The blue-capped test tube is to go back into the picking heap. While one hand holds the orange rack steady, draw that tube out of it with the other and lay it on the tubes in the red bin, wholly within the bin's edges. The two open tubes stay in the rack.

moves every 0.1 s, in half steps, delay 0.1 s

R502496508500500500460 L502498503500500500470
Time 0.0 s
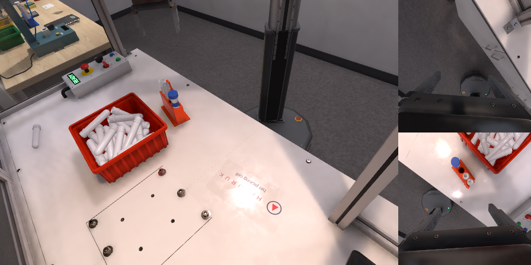C548 R456585438500600500400500507110e439500503 L632608351500600500400500507110e645573421

R501500506500498500460 L493502504497504502500
R499506503500496500460 L479508507494510506500
R497520495498490501500 L454516512488518511500
R498536488498486501468 L429528517480528518500
R499546482500482500500 L411534520475536521500
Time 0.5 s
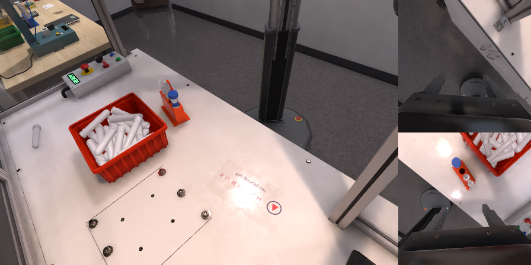C548 R456590436500600500400500500067e438523507 L622612353491599491403493521080e641579426

R502548478500480500500 L404536522473540522500
R502548476501480502500 L403536523473540525500
R502548476499480503500 L403536523473540525500
R502550476498480501500 L402534525474540524500
R501550477500480500500 L400532526474540524500
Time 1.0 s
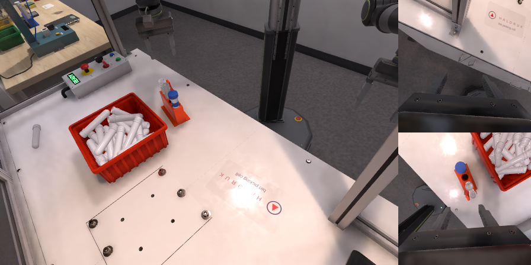C548 R456602429500600500401500483064e444549502 L597621357467591476418485555080e633589439

R500550475500480500500 L400532526473538525500
R500550475499480503500 L401534528473538525500
R501548477499480503500 L404534529473540525500
R501548477498480501500 L404532529473540525500
R500548475498480501500 L404530529473540522500
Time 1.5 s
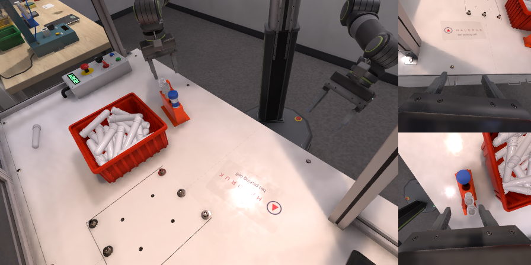C548 R455617422500600500407500464064e454568496 L569631364438574473448488585080e622593450

R499546478500482500500 L408530529475538521500
R499536482500486500500 L427524525479530519500
R500524488499490503500 L452514517485520513500
R502512495 L476506511492512507500
R504502500498498501500
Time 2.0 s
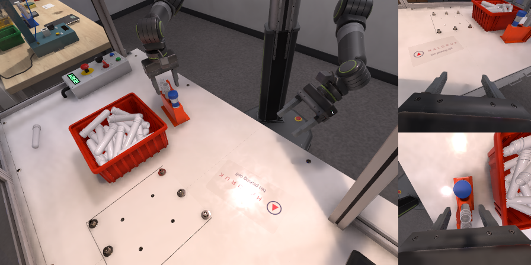C548 R455627417500600500412500452064e461577490 L548637370421558479475500597080e616591450

hold
hold
hold
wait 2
R502494503 L505496504
hold
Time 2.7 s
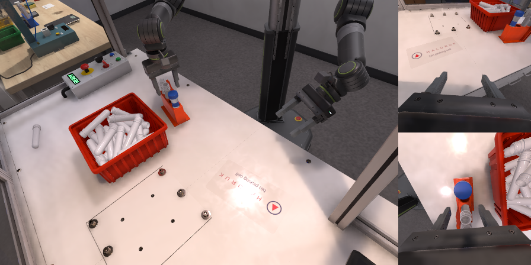C548 R455628416500600500413500451064e462577490 L548638370421558480476500597080e616591449

hold
hold
R504500503 L501498502
R503510501
R503524501
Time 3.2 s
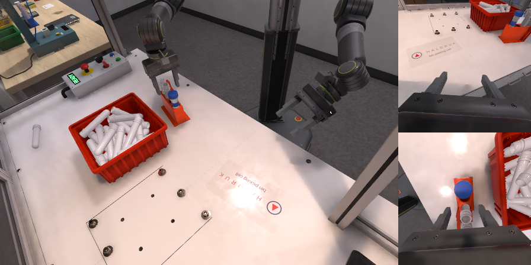C548 R455628417500600500413500451064e461577490 L548637370421558480476500597080e616591449

R503538501
R504546500500498500500
R503544501
R503538501
R501526502
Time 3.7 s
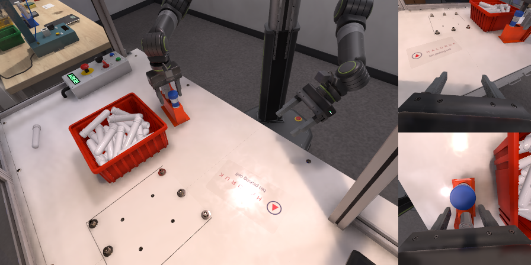C548 R455639416500600500413500451064e466582489 L548637370421558480476500597080e616591449

R501514502
hold
R504498503
R504498503500500500460
R504498503500500500460
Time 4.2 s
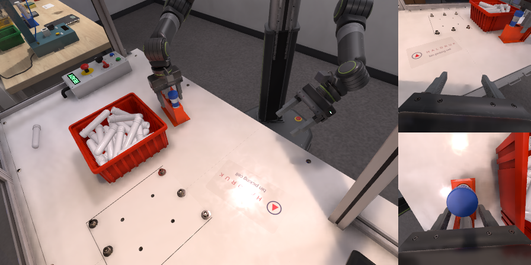C548 R455642416500600500413500451064e468583489 L548637370421558480476500597080e616591449

R501498502500500500460
R501498502
R501496502498500501460
R503496501498500501460
R503498501500500500490
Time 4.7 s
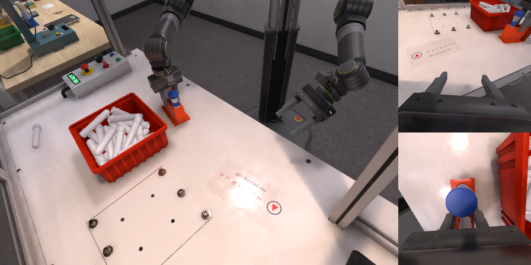C548 R455642416500600500413500451037e468583489 L548637370421558480476500597080e616591449

R503498501500500500490
R502496503500500500490
hold
hold
hold
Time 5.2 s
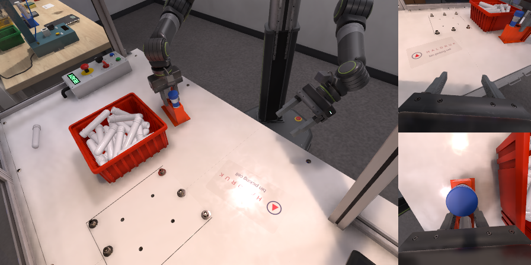C548 R455642416500600500413500451037e468583489 L548637370421558480476500597080e616591449

hold
hold
R503496501
hold
hold
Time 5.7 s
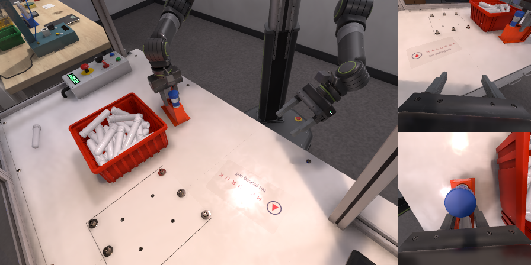C548 R455642416500600500413500451037e468583489 L548637370421558480476500597080e616591449

hold
R510492497500506500500
R517488490500512500500
R530484481498520501500
R542480472500530500500
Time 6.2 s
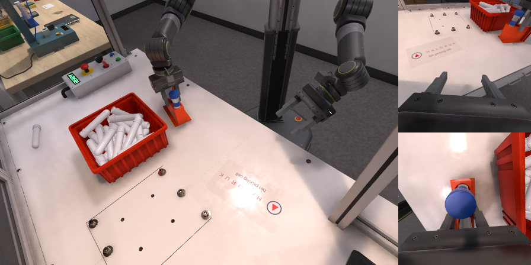C548 R458641414500600500409500459037e470585487 L548637370421558480476500597080e616591449

R553484463500538500500
R561492457500544500500
R564496455500548500500
R564496455500548500500
R562496456500548500500
